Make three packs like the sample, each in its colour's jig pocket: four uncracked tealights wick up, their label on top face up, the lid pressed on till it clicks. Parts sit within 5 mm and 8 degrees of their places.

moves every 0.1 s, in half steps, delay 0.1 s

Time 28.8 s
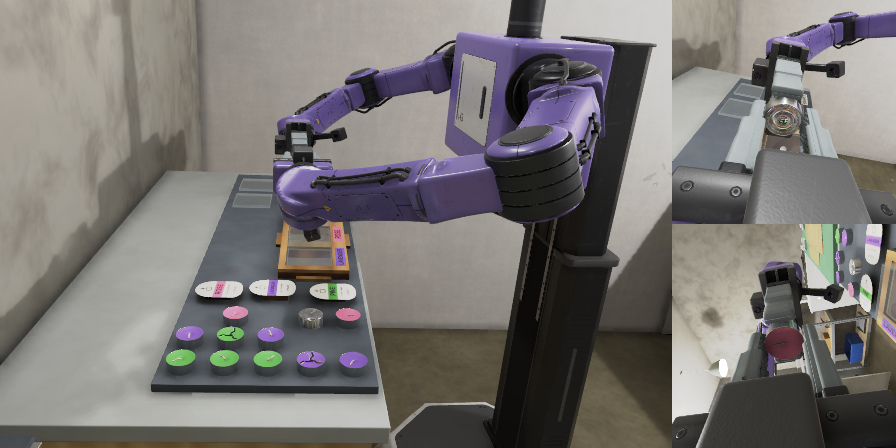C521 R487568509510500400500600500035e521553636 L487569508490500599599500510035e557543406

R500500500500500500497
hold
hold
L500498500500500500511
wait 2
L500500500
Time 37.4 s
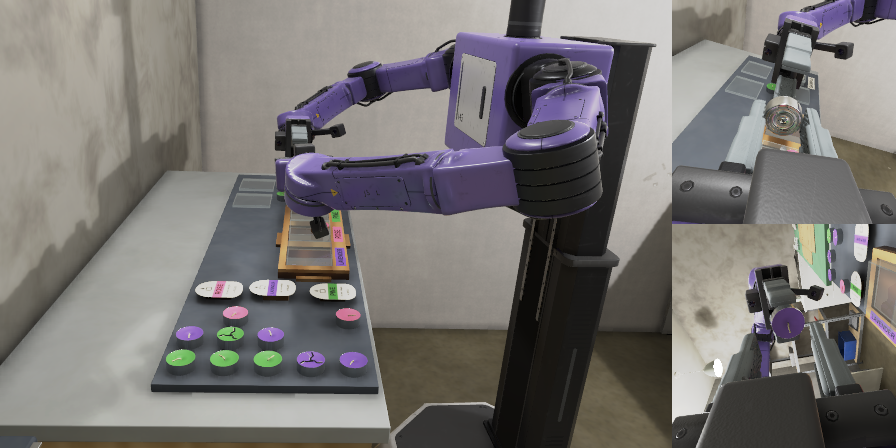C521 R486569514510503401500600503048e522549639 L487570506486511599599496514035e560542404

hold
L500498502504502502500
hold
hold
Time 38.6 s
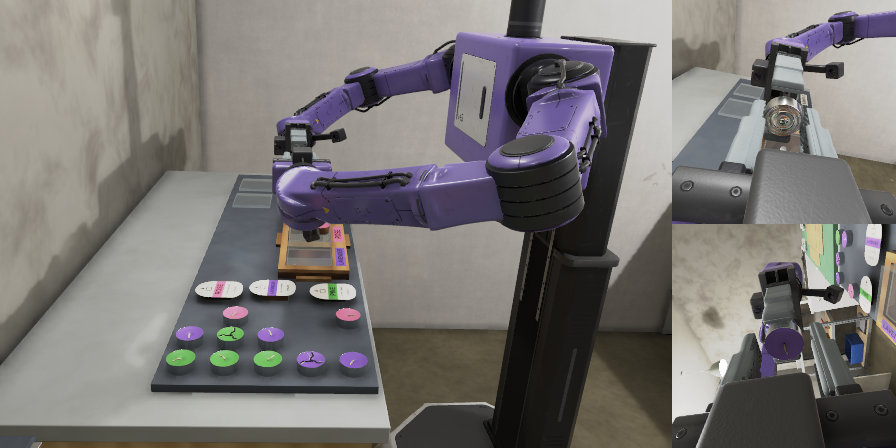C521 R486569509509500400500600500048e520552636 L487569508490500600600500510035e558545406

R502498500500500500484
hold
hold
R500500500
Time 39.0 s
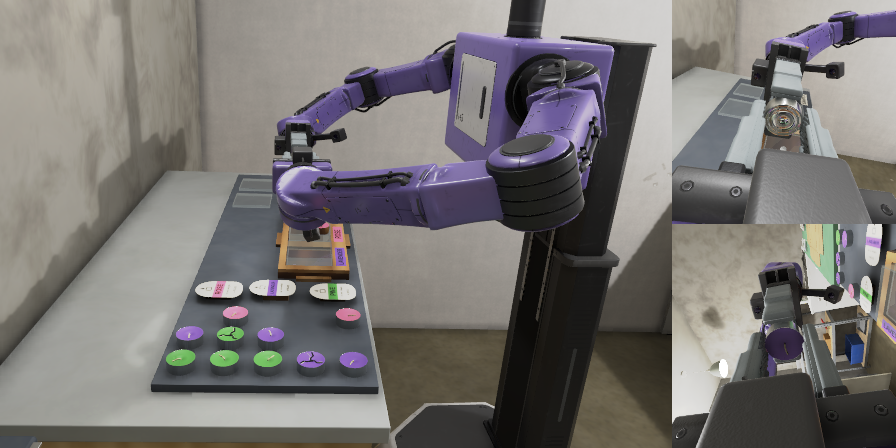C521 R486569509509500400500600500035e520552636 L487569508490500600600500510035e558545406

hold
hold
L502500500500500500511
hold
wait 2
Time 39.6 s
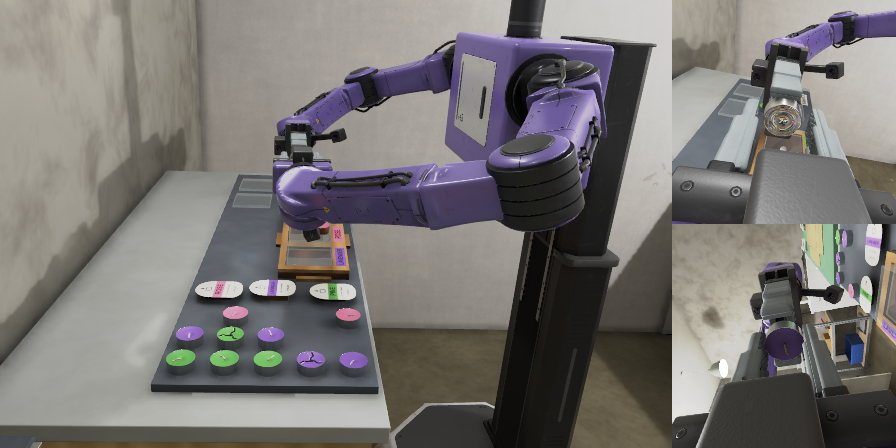C521 R486569509509500400500600500035e520552636 L487569508490500600600500510046e558545406

R500500504502498500500 L500500496
R499502516508498502500 L501500478496498498500
R499506530518496505500 L502502454492496496500
R502512536530494509500 L501506436480490489500
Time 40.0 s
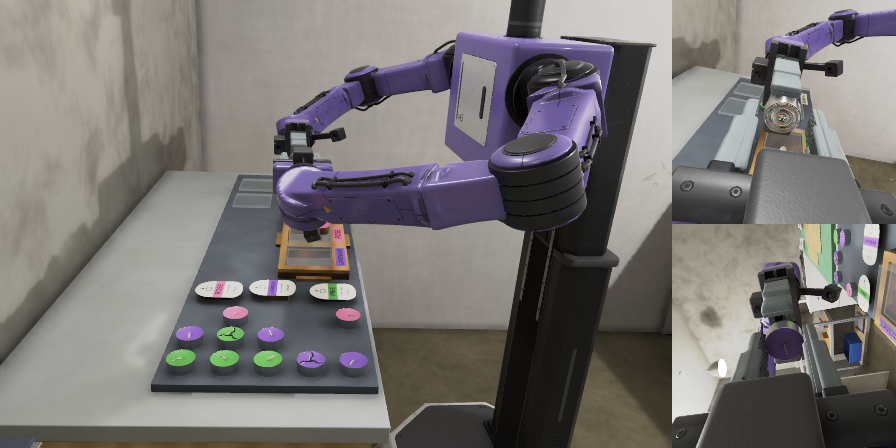C521 R486569510510502401499600502035e520551636 L487569506490501599599500510046e558545406

R509520532541492512500 L501512426471486483500
R514526511547492512500 L498516420463482478500
R515532489551492512500 L496520416461482476500
R517532471551490514500 L492522414459480476500
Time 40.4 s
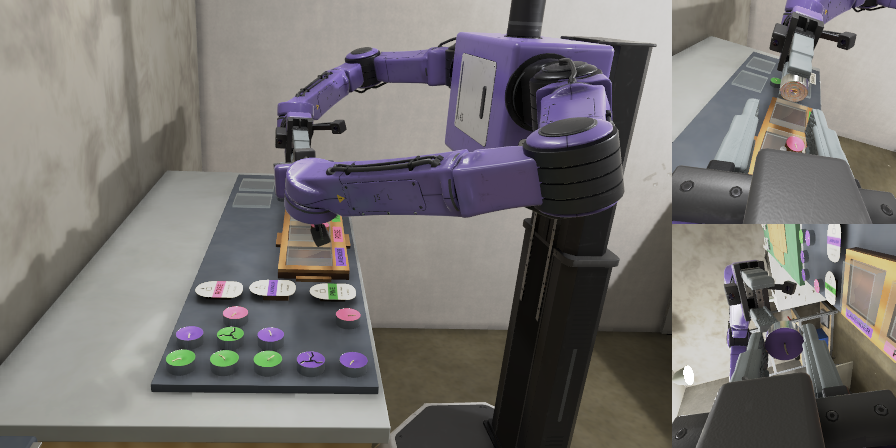C521 R488573513514526405492596526035e518536637 L487571493482520596598492520046e568538401

R516532463551490514500 L492524414459480476500
R516530461551492514500 L492526414459480476500
R516530461551492514500 L492526412459480476500
R516528463551492516500 L490526411459480476500
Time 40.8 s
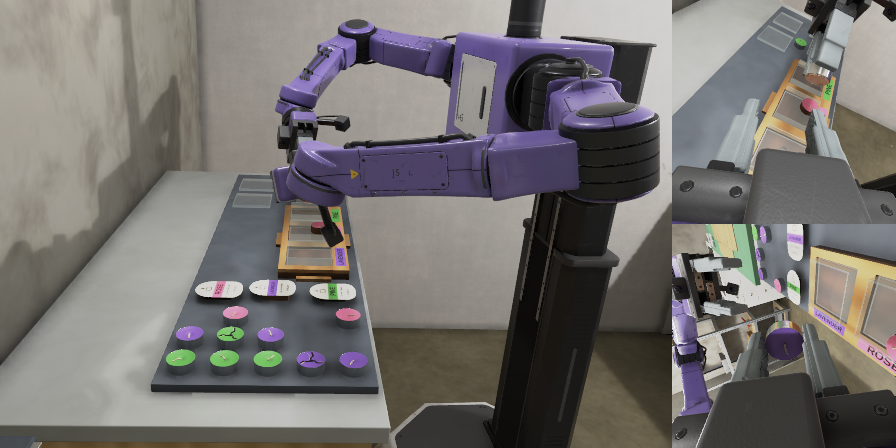C521 R490577508516549414484587547035e513523629 L486574481477540589594486531046e573535400

R516528463551492516500e491388381 L492526412459480476500
R516528463551492516500e502396374 L492526412459480476500
R514526463551492514500 L494526412457480476500
R516526465551492514500 L492524410457480476500
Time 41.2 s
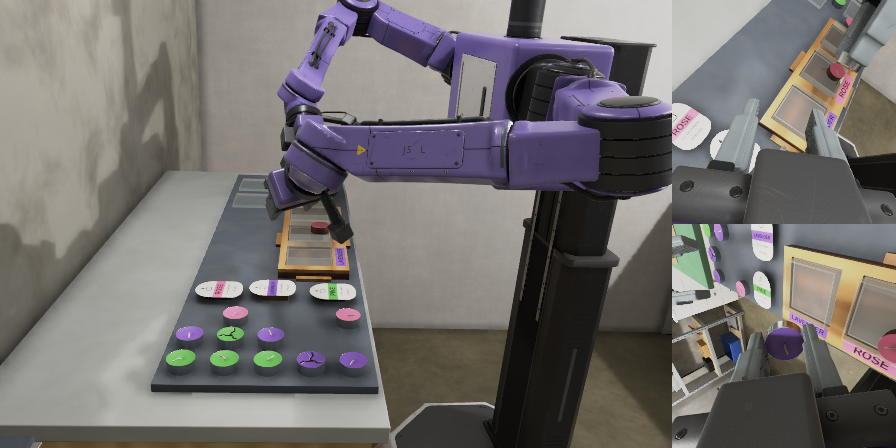C521 R493582502514572432475569568035e511505611 L485579467475562575588482544046e577533399

R514526465551492514500 L492522408457480476500
R513530469551492514500 L494522408459480476500
R511534470551492514500 L496522410459480476500
R511538474551490514500 L496522410459480476500
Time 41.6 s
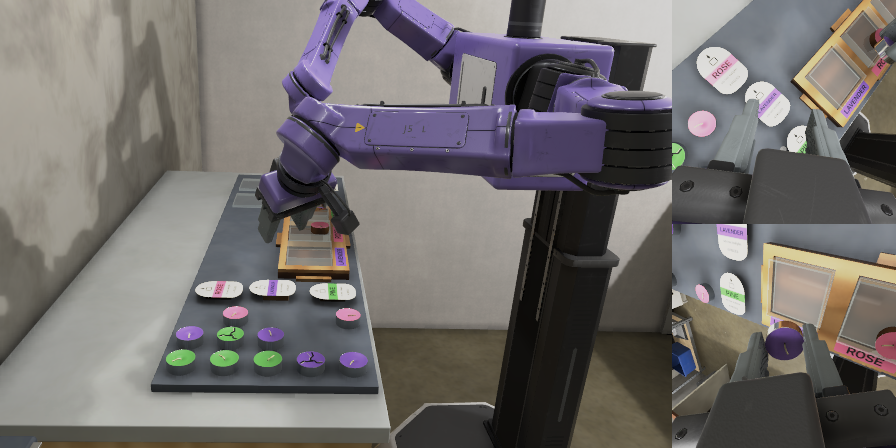C521 R495586496511589456467545583035e515494589 L484582452477580556580483558046e577531399

R509542480551490516500 L496522410457480476500
R506544490549490516500e535510387 L496522410457480474500
R504542496547492514500e524526407 L498526412457480474500e470496507
R502544502541492512500e507540432 L498536418459480476500
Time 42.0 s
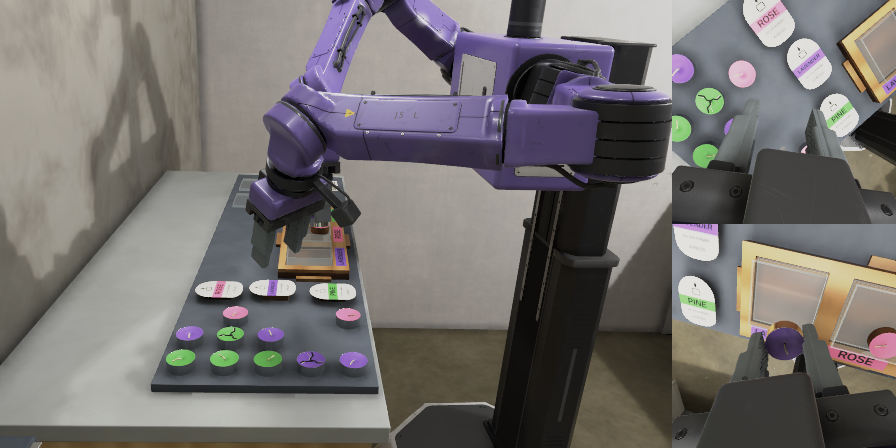C521 R496593493505598482460518590035e521492569 L483586438484593534571487570046e574529399

R500544502532494509500e498544452 L499548428459480476500
R498534502e495532472 L501560444459480476500
Re497518486 L504568460459482476500
L503572478469486483500
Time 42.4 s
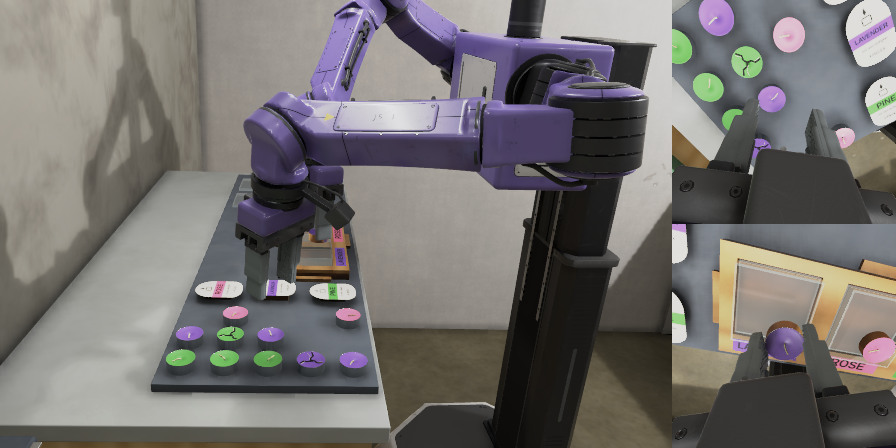C521 R496599493500600499457501590035e522498560 L483593426494599512561495579046e569529401

L502570490480492489500
L502552498
hold
hold
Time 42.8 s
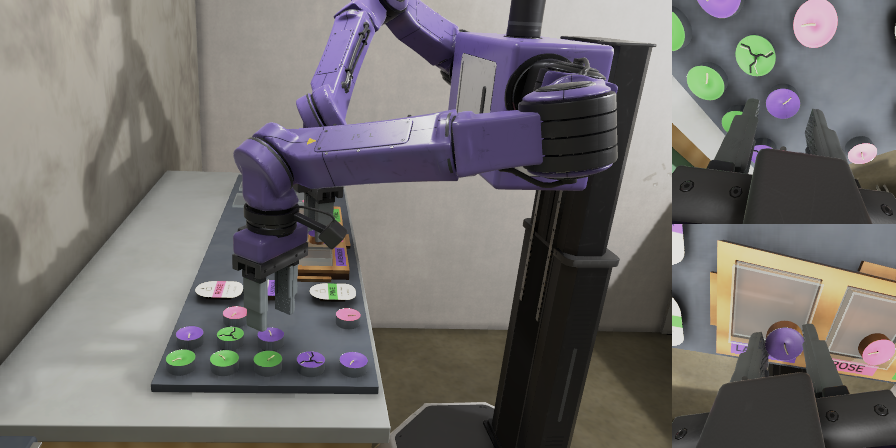C521 R496600493500600499457500590035e521498559 L483604424500600500557500582046e563530403

hold
hold
hold
R502506500e496506502 L498518500
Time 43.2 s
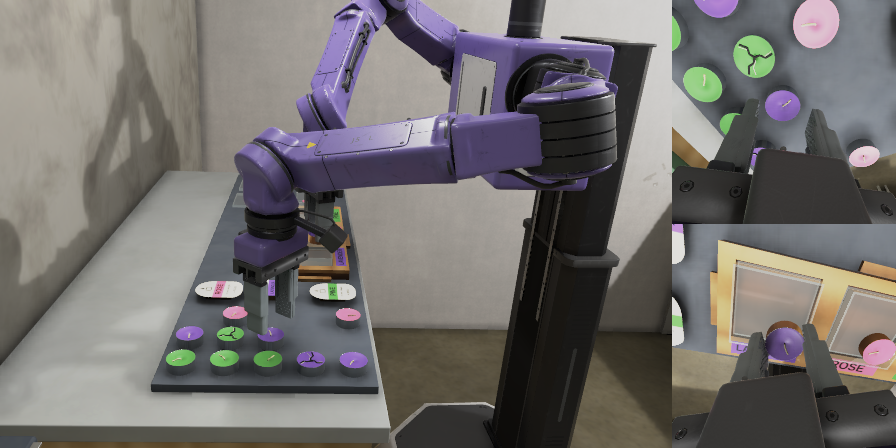C521 R496600493500600499457501590035e521498559 L484604424500600500557500582046e563530403

R504514502502500500500e492512502 L498532500
R504522502e488518503 L498536500
R502526502e486522503 L498526500
R504520504e486518507
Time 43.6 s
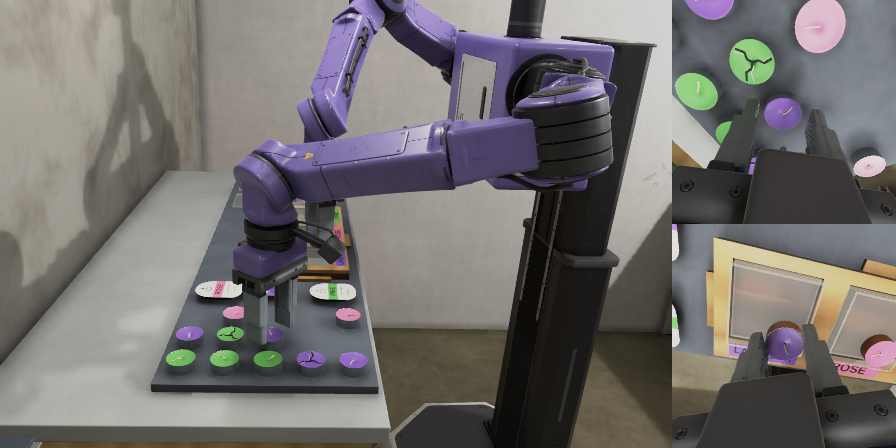C521 R497602494500600500457500590035e520500559 L483608424500600500557500582046e562531403

R508512508e489508512 L500506500
R508504508e493500512
R506502506
hold
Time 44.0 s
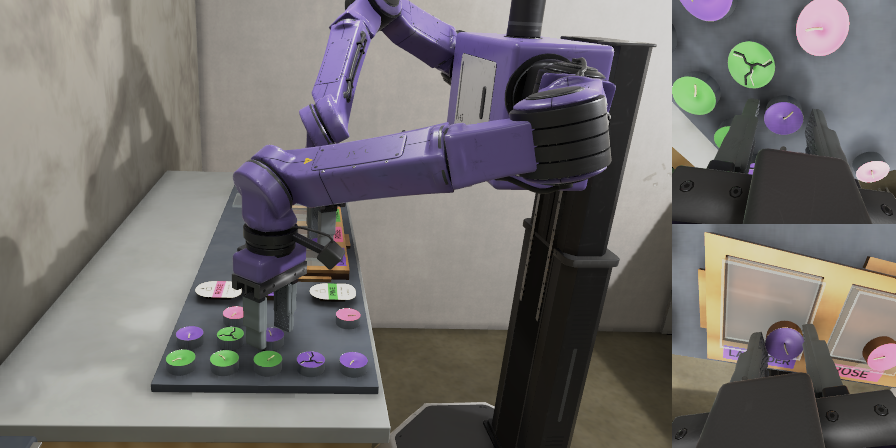C521 R498604495500600500457500590035e519502561 L483610424500600500557500582046e561532403

hold
hold
R502500502500500500510 L502498500500500500486
R502500502500500500507
hold
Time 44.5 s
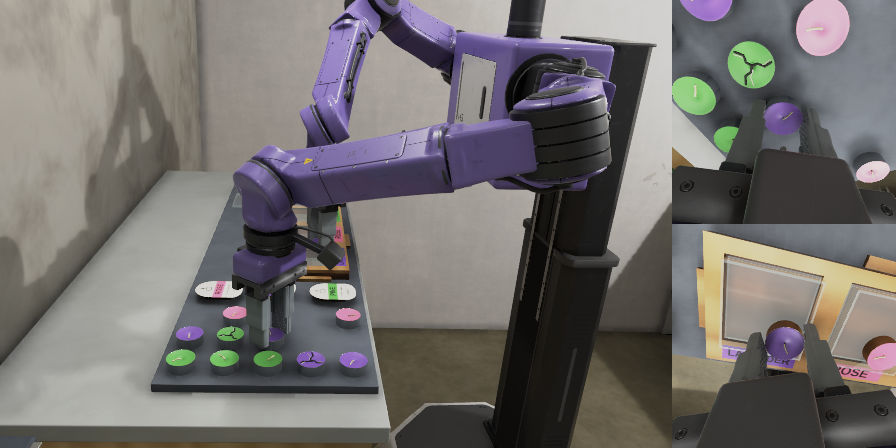C521 R498604495500600500457500590046e518502561 L483610424500600500557500582035e561532403

R500500500
R500486500e496498510 L500486500
R500462500e493492524 L500462502
R497452524500492500500e488480545 L503440518
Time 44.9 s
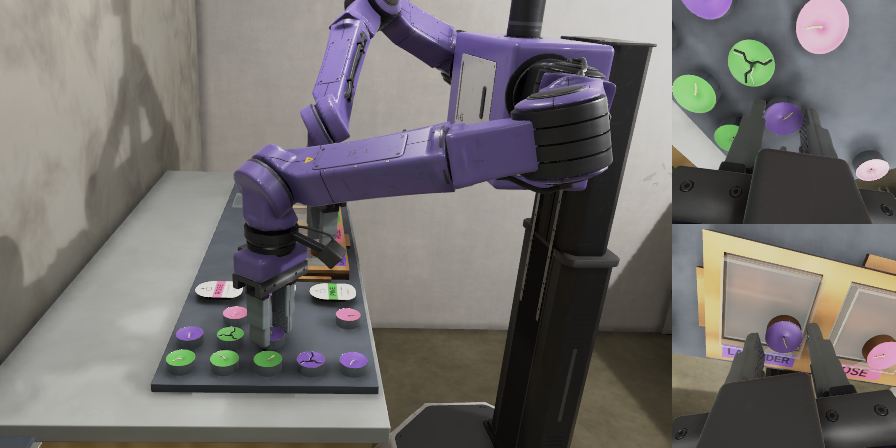C521 R498603495500600500457500590042e518502561 L483609424500600500557500582035e562531403

R493462566500478500500e483472573 L512428551
R487478608500466500500e484462595 L520438587
R484492635500458500500 L527460619
R483496647500454500504 L532480640
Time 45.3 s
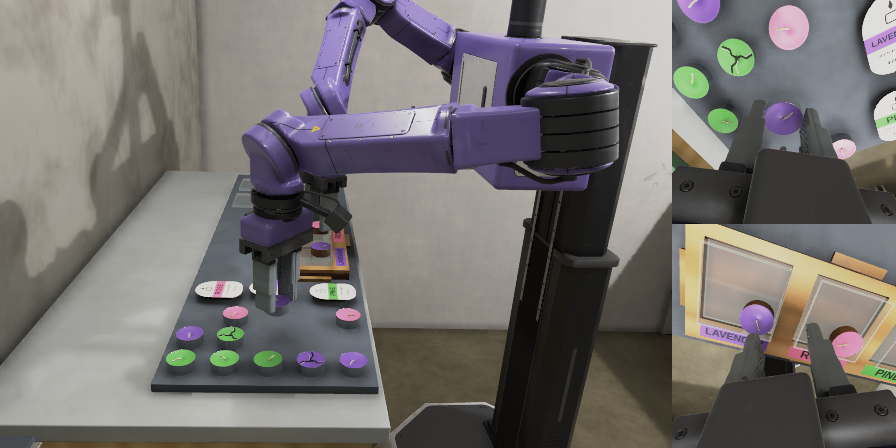C521 R496598508499600500444500583042e515496575 L486598434499600500557500582035e562528403

R483500651500452498500 L535494648
R485500653500452498500e498488638 L535498650e449488524
R485500653500452498500e503498642 L537500650e441490531
R485500653502454500500e513504645 L535500650e432490537
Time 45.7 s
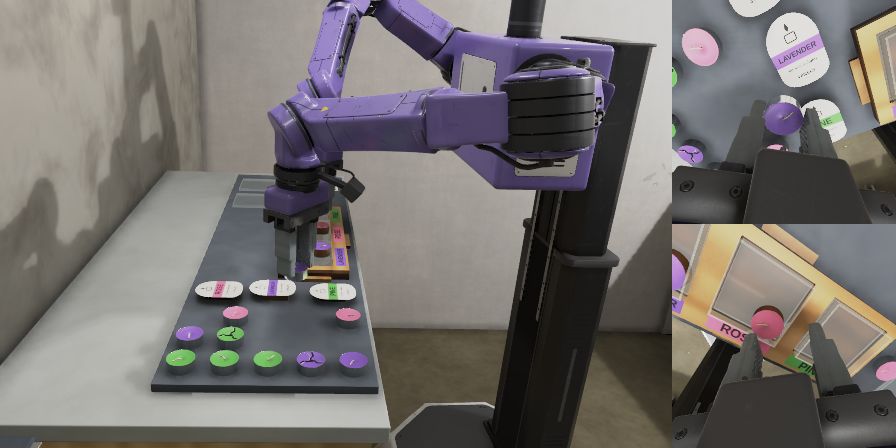C521 R494597528500600499427500568046e515493591 L490597455500600500557501582035e557526405

R485500653502452500500e521510643 L535500650e428486549
R485504651502452500500e532518640 L532506636e428488549
R485510649502452500500e538526636 L527514611e438494547
R488524628502456500500e533536614 L520518577
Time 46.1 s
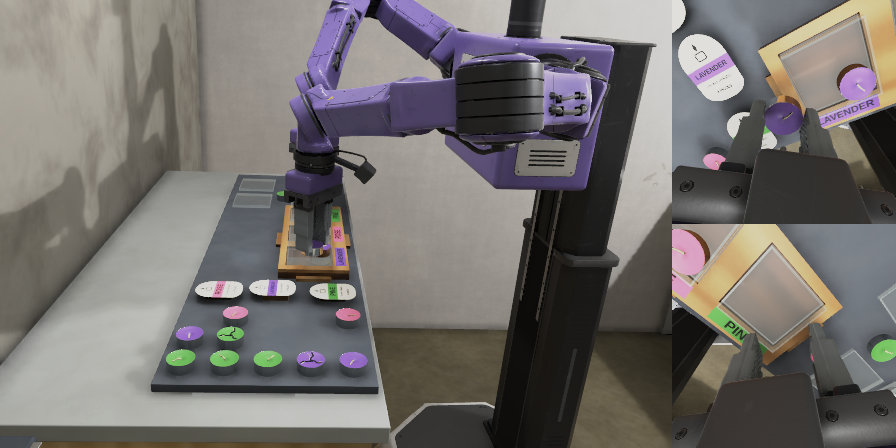C521 R491597552500600499412500547046e517494614 L495598478500600499557501582035e546524412

R490540596502460500500 L512512545
R495546558502468498500 L505506518
R497534528
R498516510502490500500
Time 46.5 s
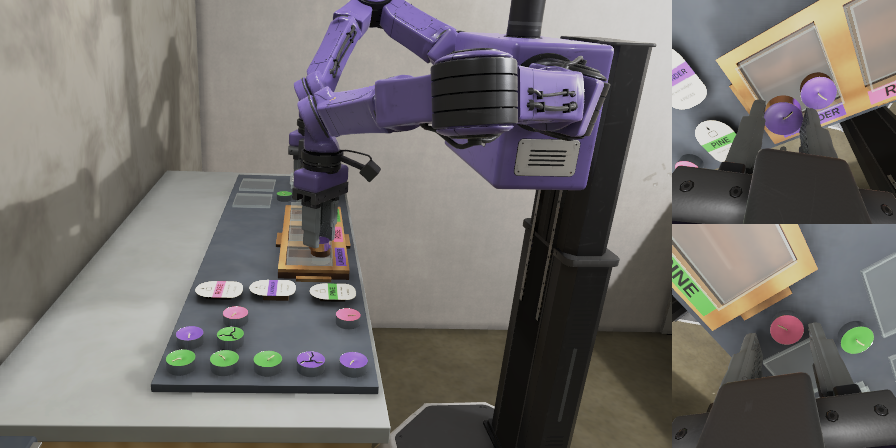C521 R490604568500600500403500526046e521501630 L497600485500600500557500582035e541524416

hold
hold
hold
R500518502 L500506500
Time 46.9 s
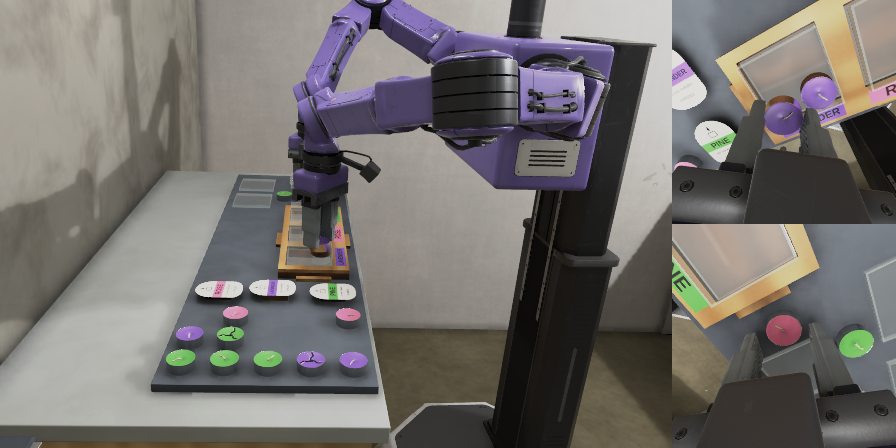C521 R489604568500600500403500525046e521502630 L497600485500600500557500582035e541524416

R500534502 L500514500
R500538502 L500522500
R500526502 L500526500
R500514500 L504522500
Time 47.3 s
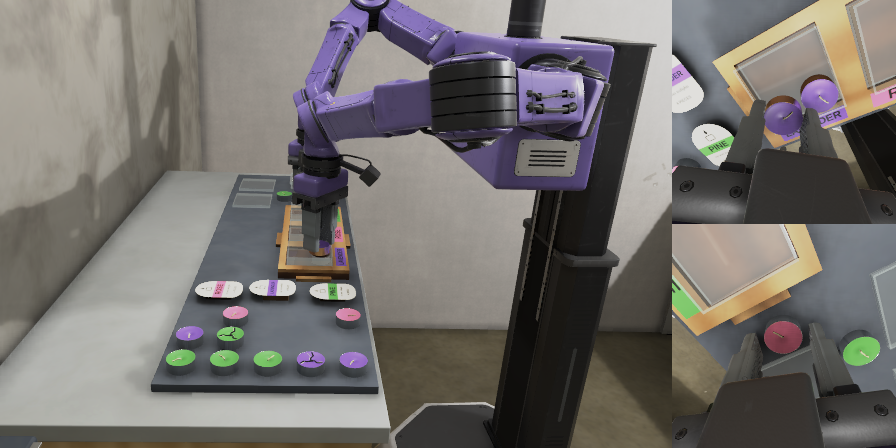C521 R489609568500600500403500525046e519503629 L497602485500600500557500582035e540525416

L508514500
L510506500
hold
hold
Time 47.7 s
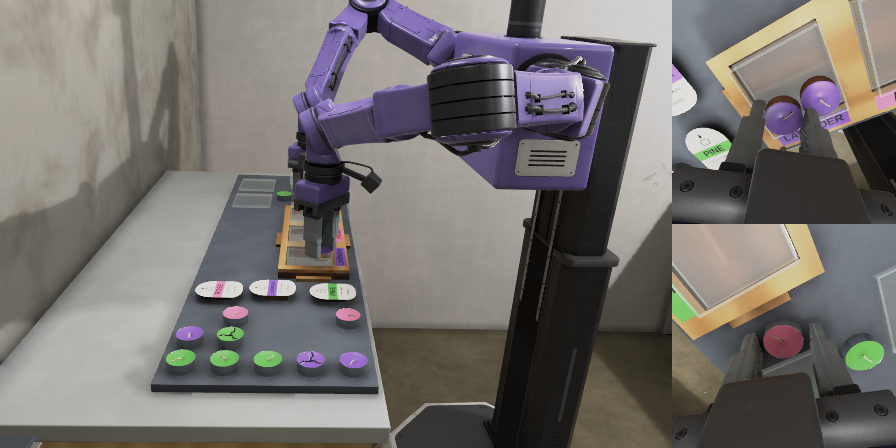C521 R489610568500600500403500525046e519504628 L498604485500600500557500582035e540526416

hold
R500498500500500500486 L500500500500500500507
hold
hold
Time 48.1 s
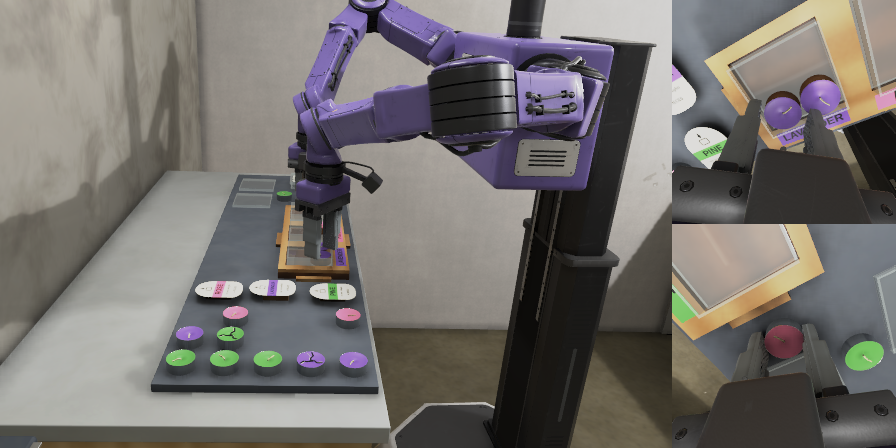C521 R489610568500600500403500525035e519504628 L498604485500600500557500582042e540526416

R500500500
R500496500 L500494500
R500476500 L500474500
R502450496 L496454494
R505432472500504500500e514468495 L479454467e519488485
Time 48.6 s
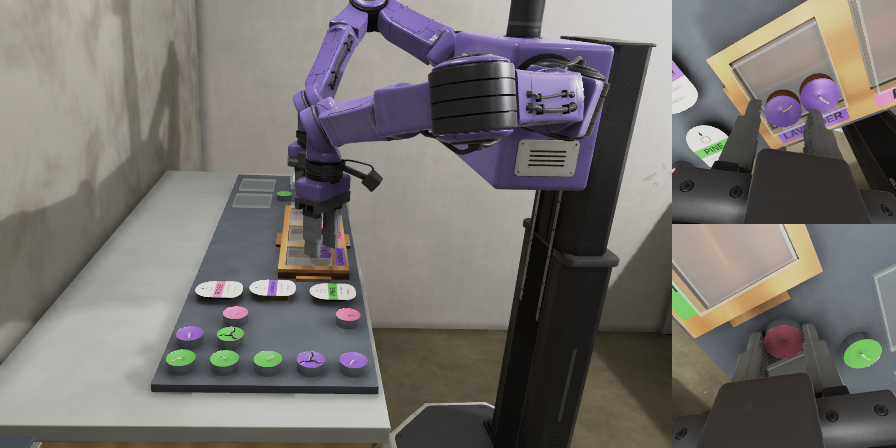C521 R489608568500600500403500525035e519503628 L498602485500600500557500582042e540525416

R509430440500508500500e501464470 L459470436e529500479
R510450406500510500500e481470433 L438488407e531510475
R512472378500512500500e468476404 L427498393500500500504e527512477
R514490365500514498500e463484386 L423500386e523512483
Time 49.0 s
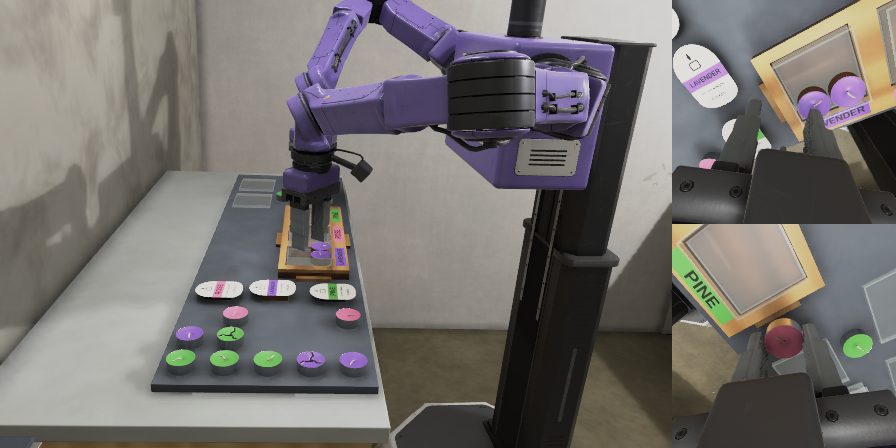C521 R490598559499600500404499529035e520498625 L492597476500600500557500582043e544524413

R516496361498514500500e466492378 L423500386e517512487
R518498361498516500500e472498377 L425498388e508510492
R518500359498514500500e478504377 L425498388e502510498
R518502361498516500500e484510377 L423498386e494510502
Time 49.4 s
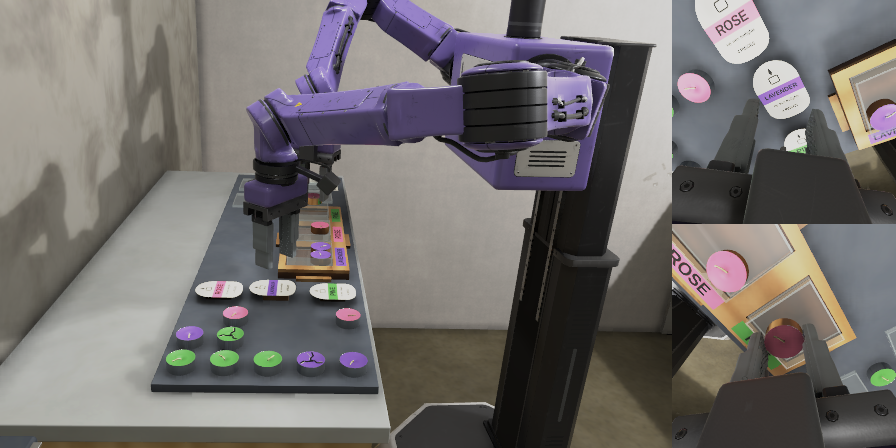C521 R493597535500600501407500537035e514496601 L478597456500600500557500582046e547526411

R516504365498514500500e489516383 L423500386e488510507
R513510386498514500500e494518402 L423500386e479510513
R512516412498512500500e498522422 L425502388e473512517
R506516446 L427506393e465516524
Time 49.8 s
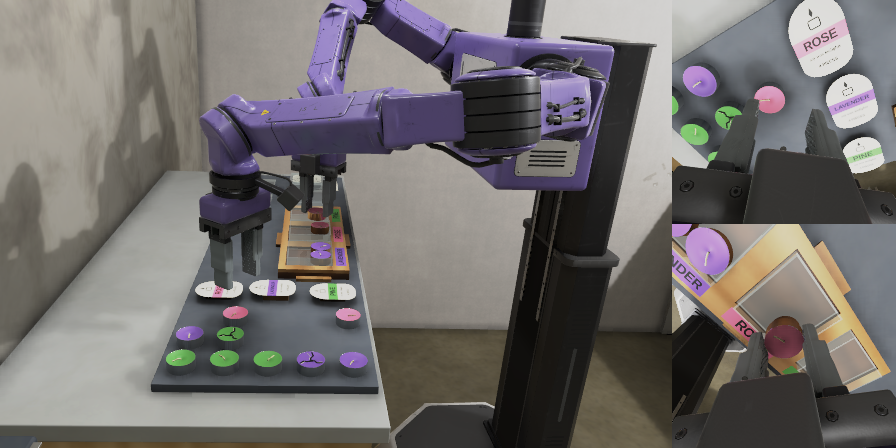C521 R495598517500600501410500543035e512498587 L468598440500600501557499582046e546528412

L430516401
L445532423
L464544450
L481536475
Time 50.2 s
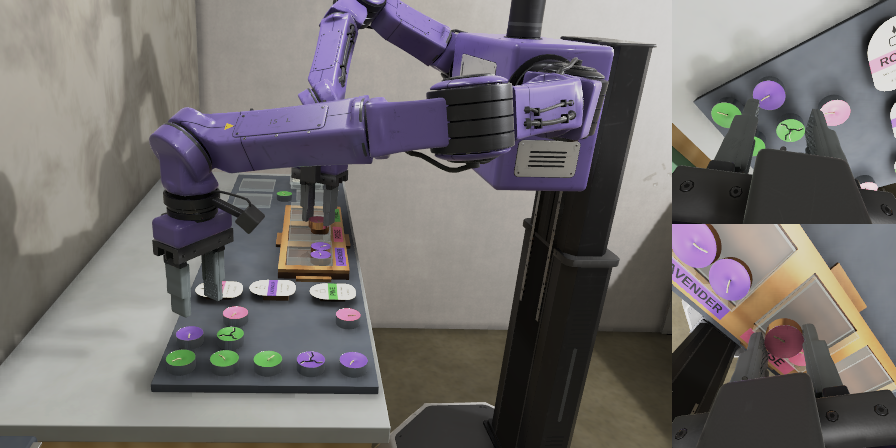C521 R496600512500600500411500546035e512500581 L458600425500600501557499582046e540530416

L492522490
hold
hold
hold
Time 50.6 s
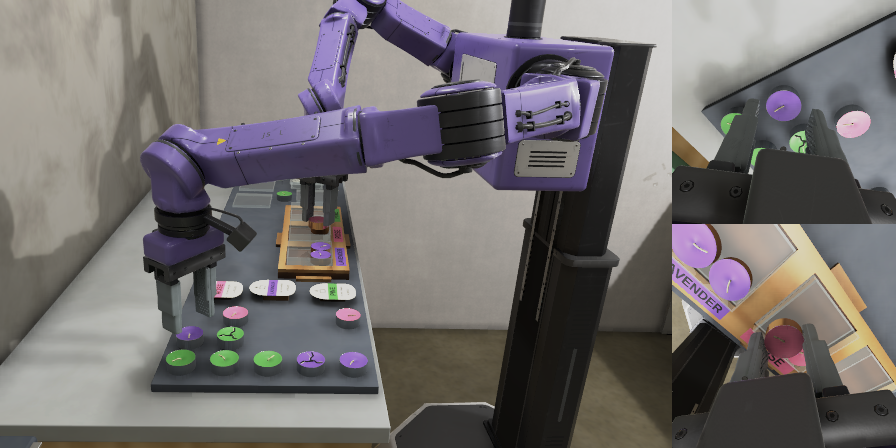C521 R496600512500600500411500546035e512500581 L456604423500600500557500582046e538532418

R502506502 L500518502
R502512502 L498534502
R502520502 L500538502
R502524502 L498528502
R506520502
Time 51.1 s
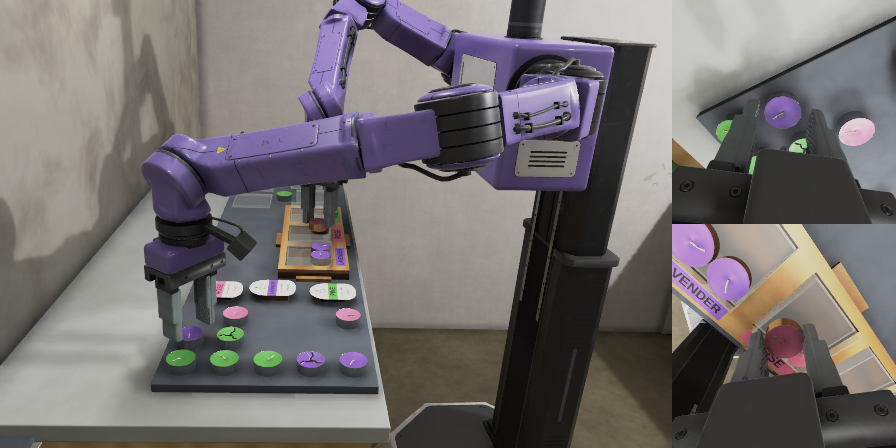C521 R496601512500600500411500546035e512500581 L456608423500600500557500582046e538534418

R510514502
hold
R506502500
hold
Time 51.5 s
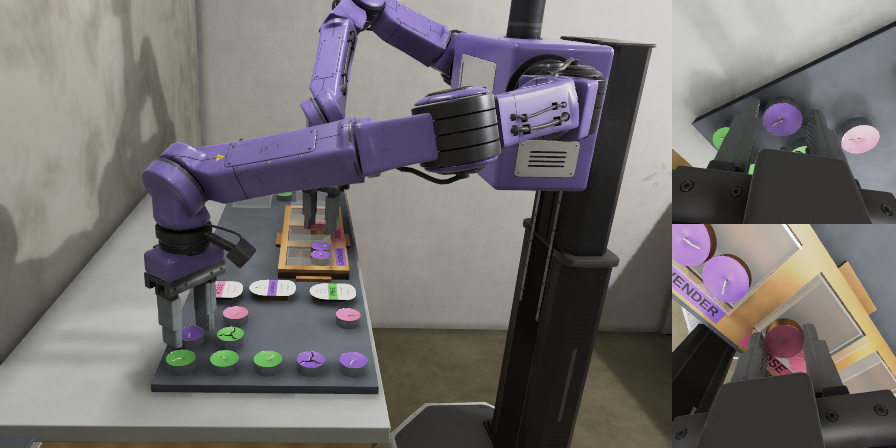C521 R497604512500600500411500546035e512501580 L456610423500600500557500582046e537534419

hold
R502500500500500500510 L500500500500500500486
R502500500500500500507
hold
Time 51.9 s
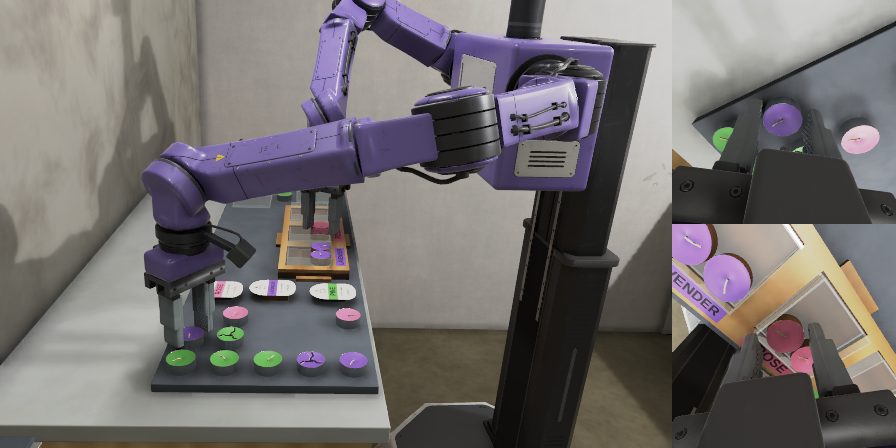C521 R498604512500600500411500546045e512501580 L456610423500600500557500582035e537534419

hold
R498486500 L500486500
R498462500 L500462500
R491450522 L509438514e511478486
R479460561e503474564 L522426541e523470479
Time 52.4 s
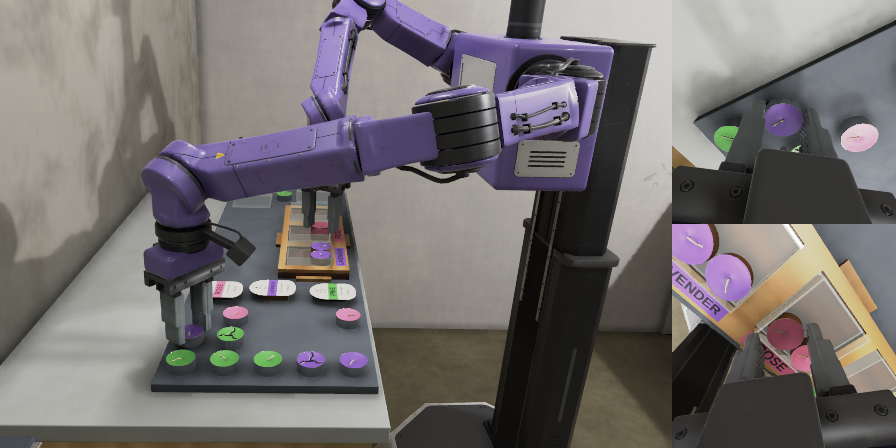C521 R497603512500600500411500546042e512500580 L456608423500600500557500582035e538534418

R467480601e500482592 L541436574e529470475
R456494626e501490610 L553458601e529474477
R454498638500500500504e505496616 L563480621e523480481
R452498640e511500617 L568494627e517486489
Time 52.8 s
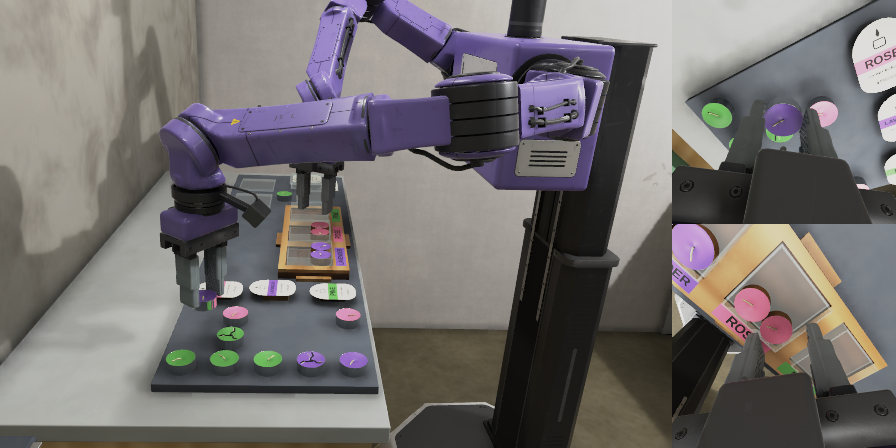C521 R493598524500600500411500546042e513497592 L460598432499600500557501582035e542529415

R452498640e517504615 L572498629e508486494
R452500640e523508611 L572500631e500488502
R451500642e529512607 L572500633e492488508
R451500642e533516604 L572502633e483488515
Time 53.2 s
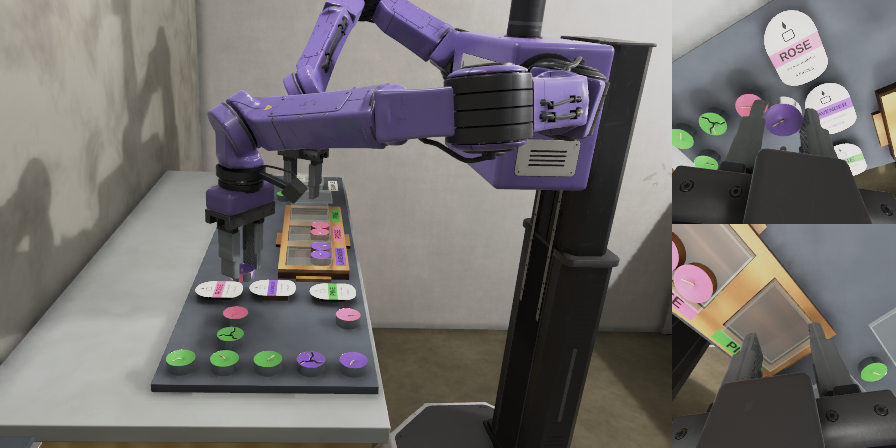C521 R485597546500600499411500546046e515497611 L471597451499600499557501582035e544527413

R452504640e536522598 L570502631e477488521
R454510636e534526588 L570502629e471486527
R461524618e527530569 L563506617e467490531
R470540587e512532545 L554514597
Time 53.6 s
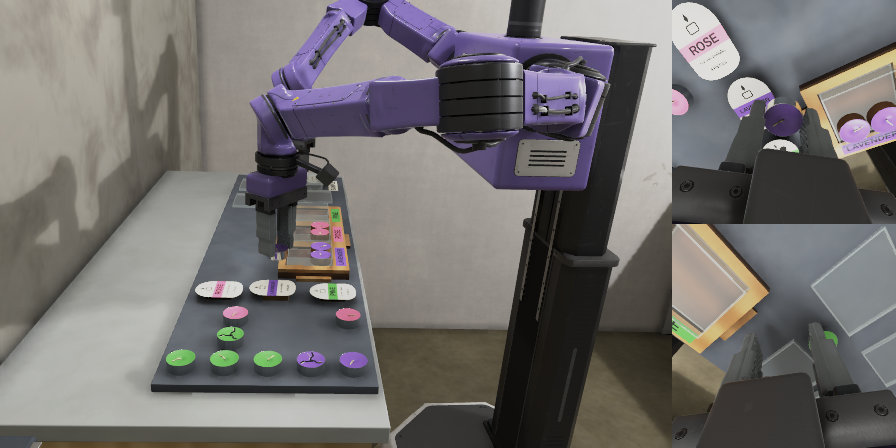C521 R477598568500600499411500546046e520500627 L482597472499600499557501582035e541525416

R482544553 L537518566
L520514535
R496516508
hold
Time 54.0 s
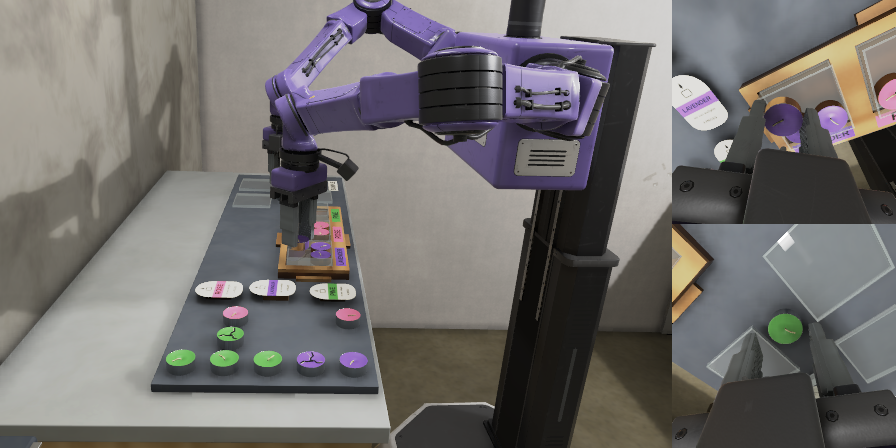C521 R473604580500600500411500545046e522505633 L488599485499600499557501582035e537524419

hold
hold
R500516500 L500506504
R500532500 L500514506
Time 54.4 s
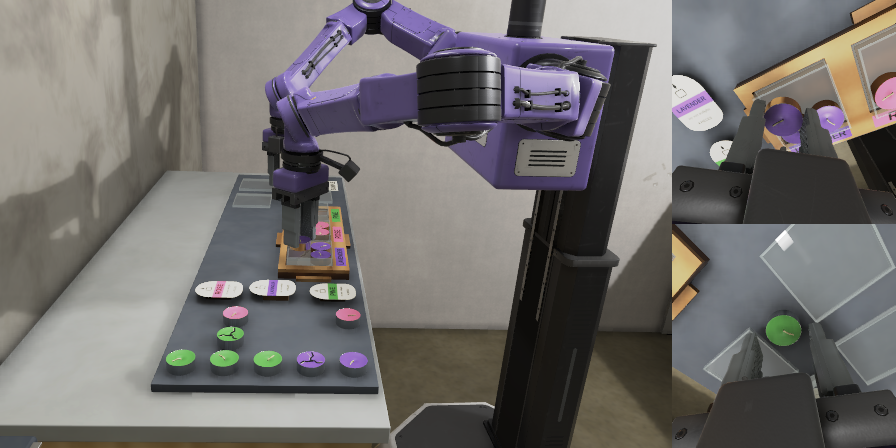C521 R473604580500600500411500546046e521505633 L489600486500600500557500582035e537524420

R500536500 L500522506
R500526500 L500526502
L498520494
L501512488
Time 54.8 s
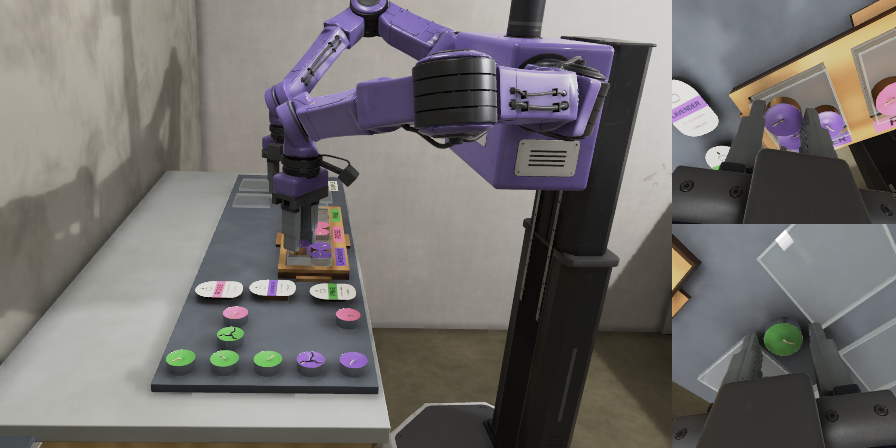C521 R473609580500600500411500546046e520507632 L489603486500600500557500582035e536525420

L501506486
hold
R500500500
hold
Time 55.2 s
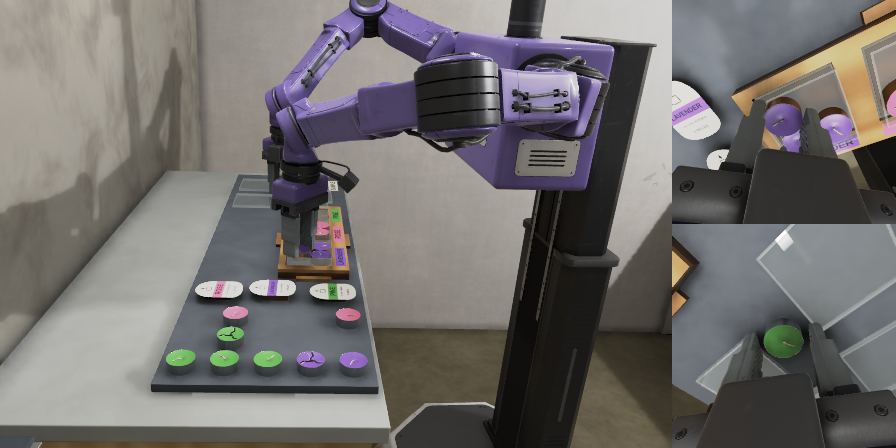C521 R473609580500600500411500546046e520507632 L489604484500600500557500582035e537526419

R500500500500500500486 L500500500500500498510
L500498500500500498507
hold
L500500500500500500500
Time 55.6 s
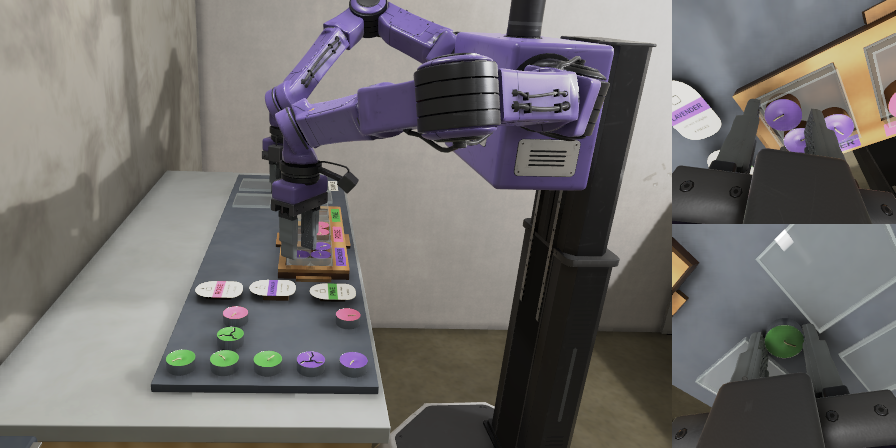C521 R473609580500600500411500546036e520507632 L489604484500600500557500582042e537526420

R500496500 L502496500
R500474500 L502476500
R502450496 L502454494e510484492
R513434481 L512454462e533488471
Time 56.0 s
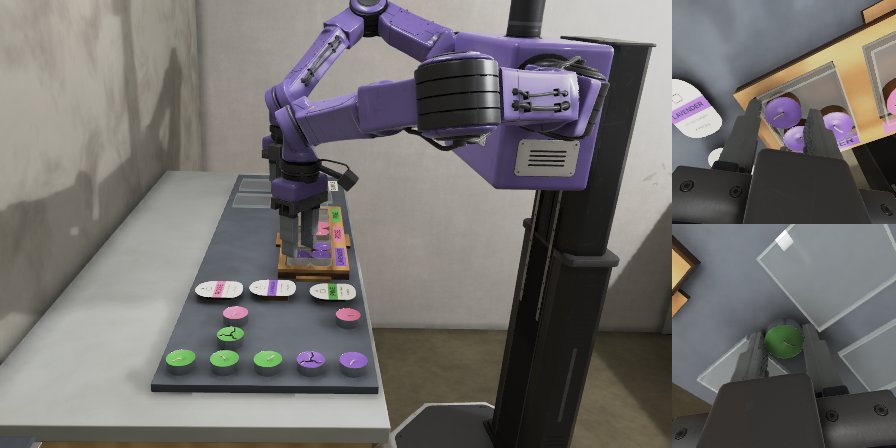C521 R473608580500600500411500546036e520506632 L489603484500600500557500582042e537525419

R528432459 L523468425e562498447
R545450432 L535488391e587506432
R556470410 L538496374500500500504e601514429
R565488399 L540500370e609516433
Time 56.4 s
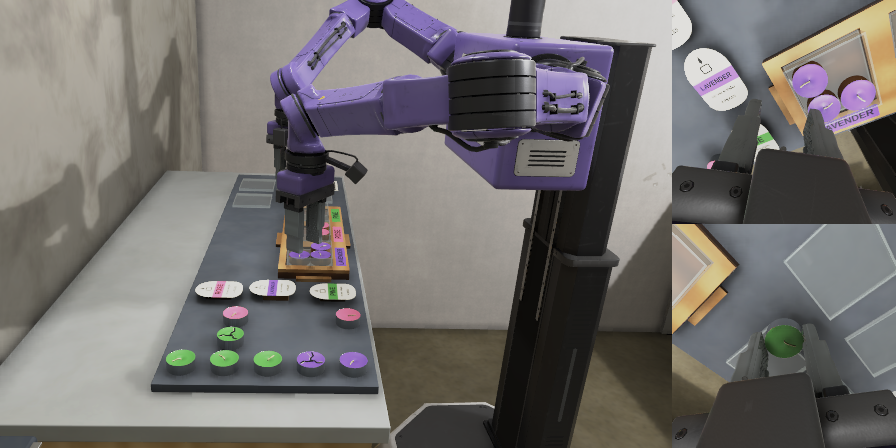C521 R478598574499600500411500546036e522501631 L492598473500600500557500582043e545524413

R565496397 L540500370e609522443
R565500401e477480433 L542500370e614524451
R562504405e479484433 L542500368
R554510420e481492439 L542500366
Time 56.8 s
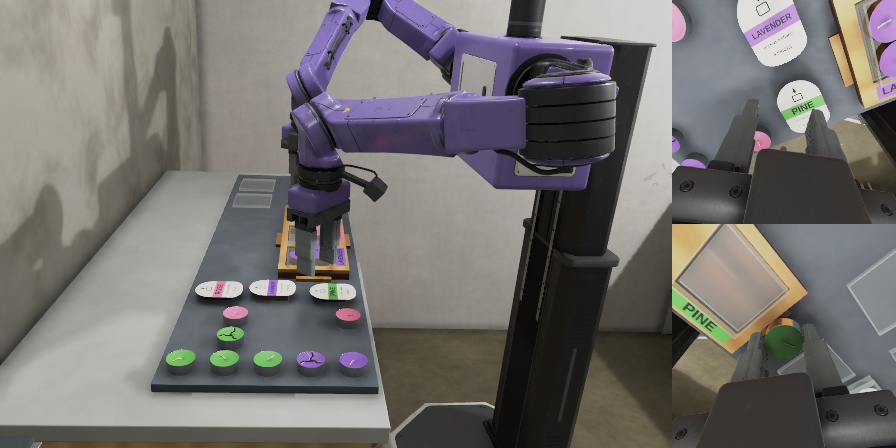C521 R488597557500600501411499546036e519496621 L499597453500600501557500582046e562527403

R541516438e482498449 L542500366
R524514463 L542500368
L542502370
L540508372
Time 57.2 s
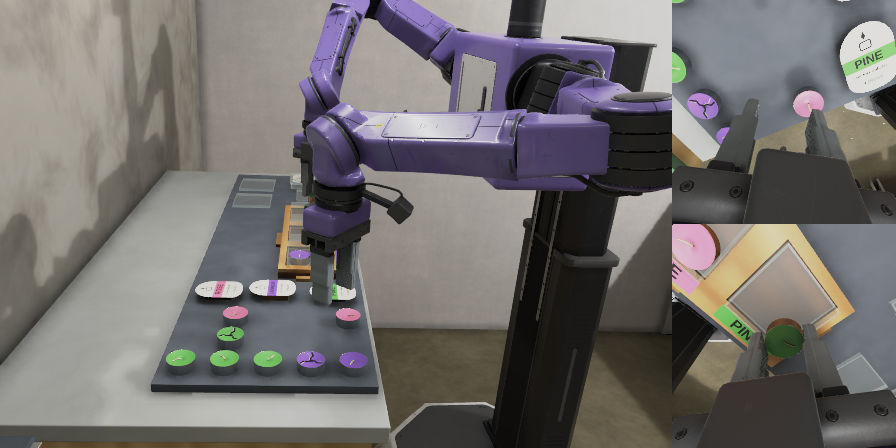C521 R494600548500600500411500546036e516495612 L506597429500600501557499582046e584532398

L538516380
L528532405
L519544437
R500500500 L511538468
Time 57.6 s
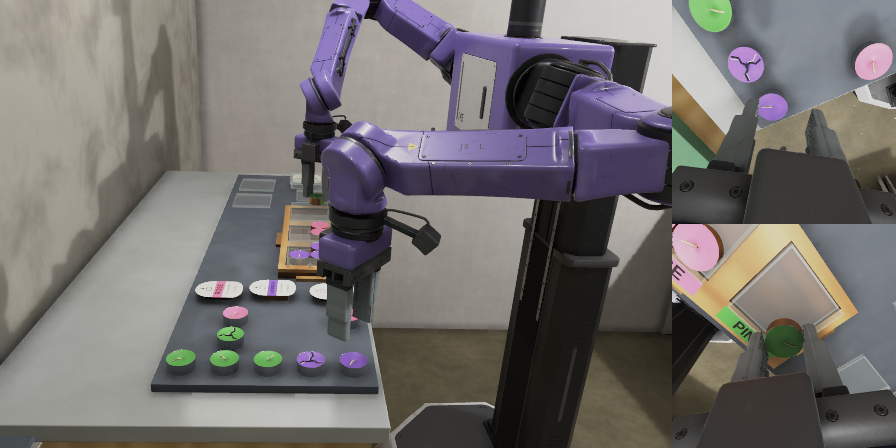C521 R494600547500600500411500546036e516495612 L511600414500600501557499582046e592534398

hold
L502508496
hold
hold
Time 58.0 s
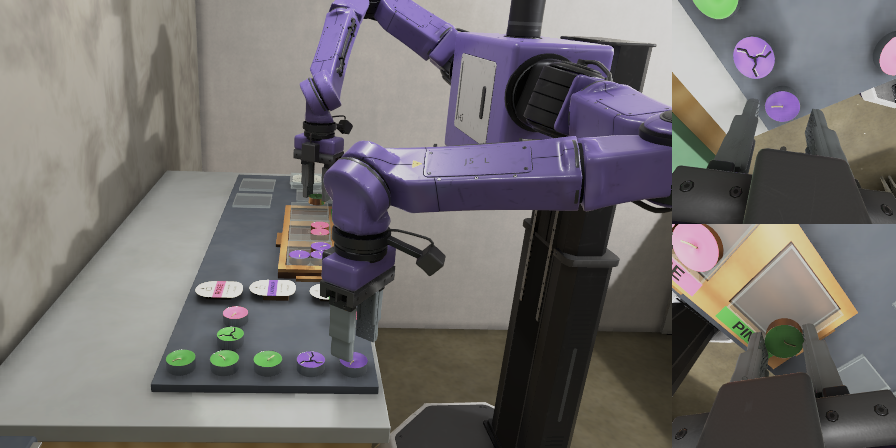C521 R494600548500600500411500546036e516495612 L512604411500600500557500582046e593535398

hold
hold
R500506500 L500516500
R500514502 L500532500
R500522502 L500536500
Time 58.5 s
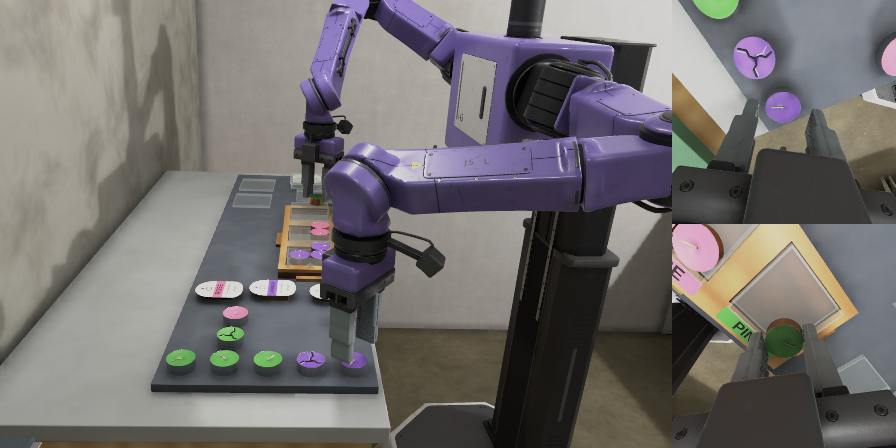C521 R494600547500600500411500546036e516495612 L512605411500600500557500582046e593535398

R500526502 L498526500
R504522504
R508514508
R508506508
